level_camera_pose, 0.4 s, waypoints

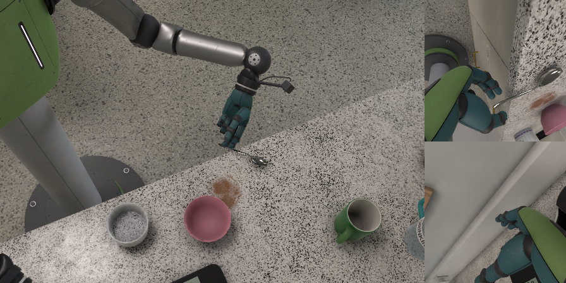R -107 651 12, 99 15 5, -2 42 -91, 96, tips 15 -12 123, 21 106 124, 4 106 125, -13 107 122, -28 104 102. L 99 953 488, -47 3 -88, -8 -100 1, 29, tips 15 -24 124, 24 -69 125, 6 -69 125, -10 -40 66, -21 -39 60. Camera 954, 5 89 45, 100 -6 0
R473663253599515505498542409096t500500500i500500500m500500500r500500500l500500500 L525738372453503412492400501029t500500500i500500500m500500500r500500500l500500500

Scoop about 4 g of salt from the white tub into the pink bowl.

L523738369453502412492400501029m500501500l501500499
